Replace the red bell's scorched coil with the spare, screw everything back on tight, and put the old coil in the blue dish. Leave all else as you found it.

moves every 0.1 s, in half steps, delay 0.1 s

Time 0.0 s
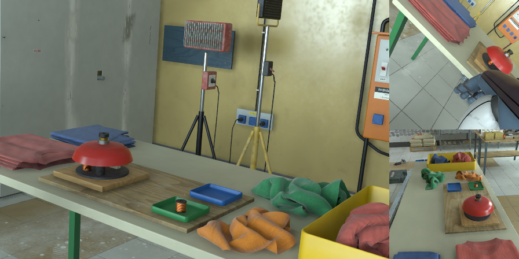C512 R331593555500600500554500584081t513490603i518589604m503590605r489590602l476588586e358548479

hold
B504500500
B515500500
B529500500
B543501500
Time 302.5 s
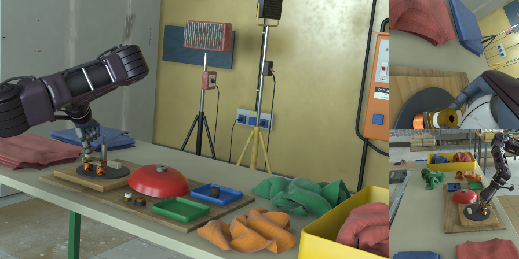C512 R427604635525597495519501598010t512523604i513555605m505537553r492534548l482534544e453531575

R499498502499628497500e373454572
R501498503499628497500r499501499l500501499e383480562
R502498501499624497500e388496551
R498498499500586500500e416498534
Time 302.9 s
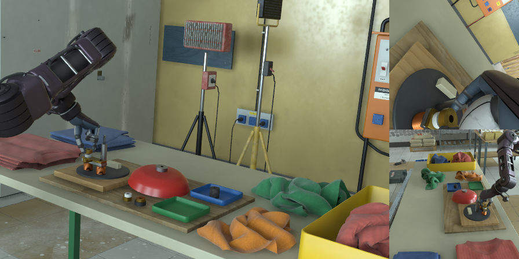C512 R427604635515597478583500556011t512523604i513554605m505537553r492535548l482534543e435525585

R496496500500540500500
hold
hold
R494498499499494502500t503513497i502488497r500501500
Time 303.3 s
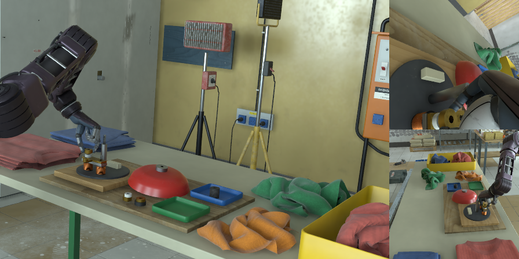C512 R427604635506597475598499521011t512522604i513554605m505537553r491535547l482535543e425525589

R494498499499482502500t501505499i501495499e516500495
R494498499497448501500t500499500i500501500r500499500e548502483
R494498499500414500500t499496500i500502500r500499500e569496469
R495498497500394500500t499495500i500503500
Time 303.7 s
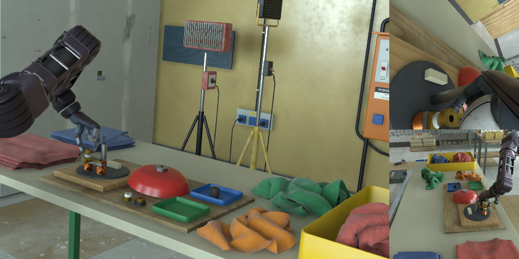C512 R427604635510596475593500537012t513523604i512556606m505537553r491536547l482535543e429525588

R494498494499390502500t499496500e587498449
R494500494499390502500e609530441
R498500495501392503500i500502500m500499504r500499503l500499501e606534434
R501500494502392501500m500499506l500498504
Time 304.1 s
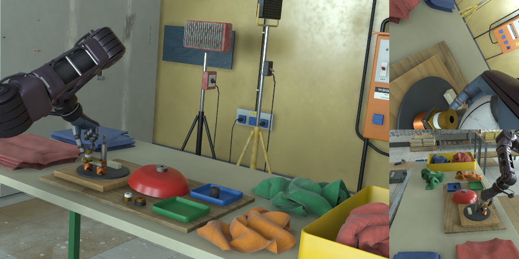C512 R426604635524596488541501591018t512518604i512559606m505537553r491535547l482535543e447525578

R498500495500392500500m500499506r500499506l500499503
R498502495500402500500m500500505l500500504
R500500496499412502500t501500500m500500502l501500503e528498461
R502500496499424502500m500500502r500501503l501499503
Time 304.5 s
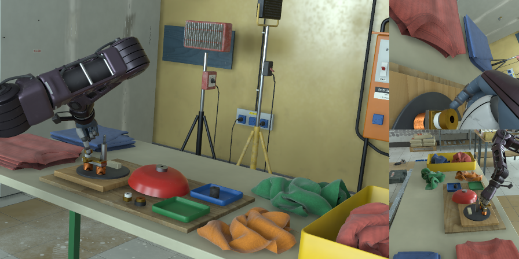C512 R426604635525596508467501594018t512517604i513560606m505536560r492533552l481534546e461528565

R502498501502436501500m500500502r500500502l501499502e501490489
R501498503503448499500
R500500500500452500500m500501501l500500501
R501500498500450500500
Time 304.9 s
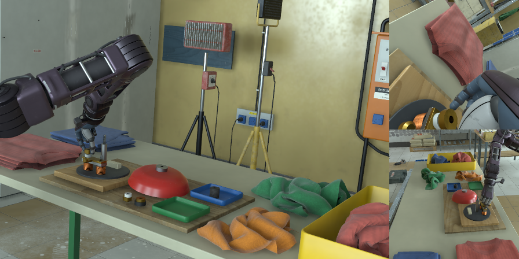C512 R426604635518597519425501566018t513517604i513561606m505536562r492534555l482533549e466532560

R501500498500436500500
R501500498500418500500
R501500498500404500500e494576533
R500500500500396500500
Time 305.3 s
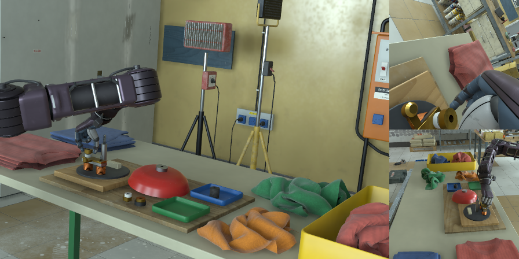C512 R427604635506597524403500523019t513517604i513561606m506537562r492534555l482533550e469550562

R500498500500414500500
R498500499500454500500
hold
hold
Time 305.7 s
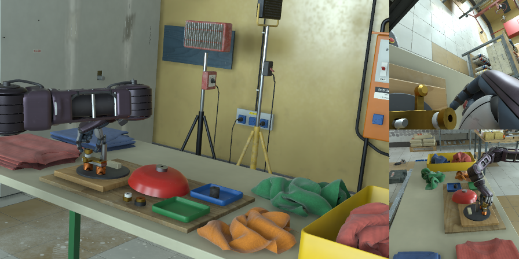C512 R427604635493597525403499475019t513517604i513561606m506537562r492534555l482533550e465555569

hold
R497500501500502500500t500505500i500493499
R497500501501504498500e501490498
R498500499501508498500i500494500
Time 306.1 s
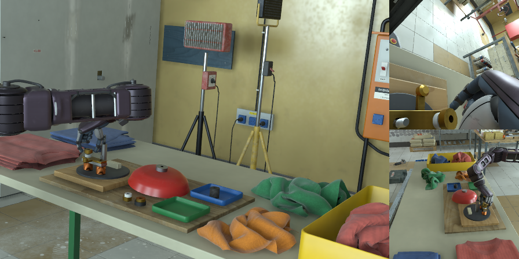C512 R427604635493597525403500475017t513518604i513559606m506537562r492534555l482533550e465555569

R498498499501510498500t500504500i500501500
R498498499500516500500t500502499i501497499
R496500498500528500500t501507498i502491497m500500498r500500499l500500499
R496500500500562500500t501512497i502485496m500500497r500500497l501500498
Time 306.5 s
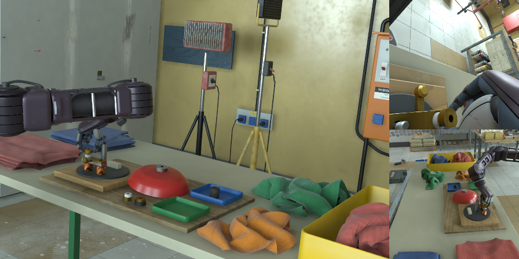C512 R427604635496597525401500485012t512522604i513557605m506537562r492534555l482533550e467553566

R496498500501594498500t502513497i502485496e525446450
R494498499500592500500m500500497l501500498
R496498500502576501500r500500498l500500498
R495498502502564501500m500500497r500500498e477414501
